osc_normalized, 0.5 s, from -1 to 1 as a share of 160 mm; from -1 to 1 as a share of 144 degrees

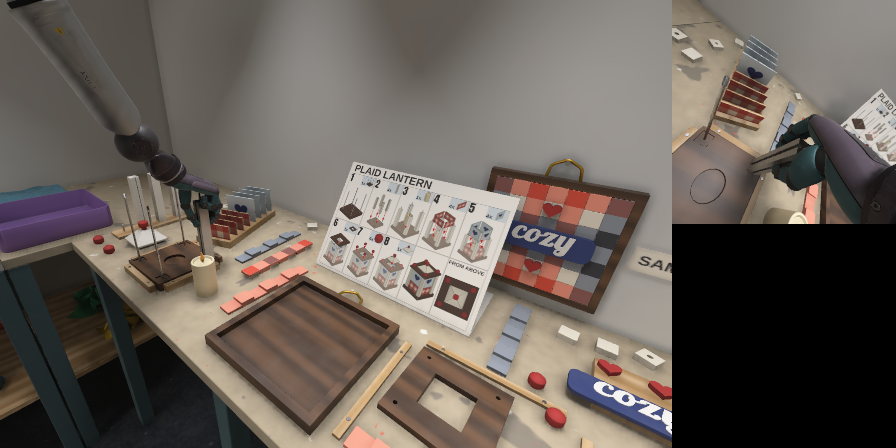R 543 92 134, 2 -3 -100, 99 10 1, 18, tips 15 30 124, 23 63 125, 6 63 126, -10 43 56, -22 41 51. Base. Camera 239 -646 466, 67 62 -41, 69 -72 4

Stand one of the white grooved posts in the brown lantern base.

[0.003, -0.004, -0.016, 0.000, 0.000, 0.000, 0.93, 0.000, 0.000, 0.000, 0.000, 0.000, 0.000, 0.000, 0.000, 0.000, 0.000, 0.000, 0.000, 0.000, 0.000, 0.000, 0.000, 0.000, 0.000]
